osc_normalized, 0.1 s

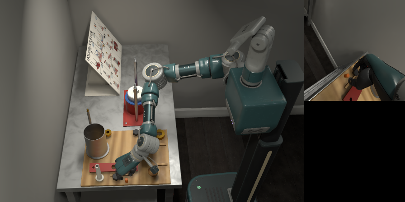R 548 103 67, 4 -14 -99, 94 35 -1, 14, tips 15 26 124, 15 67 126, 6 43 74, -10 40 66, -22 40 60. Base. Camera 518 886 1428, -7 -66 -75, -99 11 0

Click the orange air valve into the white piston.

[0.000, -0.002, -0.023, 0.000, 0.000, 0.000, 0.71, 0.000, 0.000, 0.000, 0.000, 0.000, 0.000, 0.000, 0.000, 0.000, 0.000, 0.000, 0.000, 0.000, 0.000, 0.000, 0.000, 0.000, 0.000]
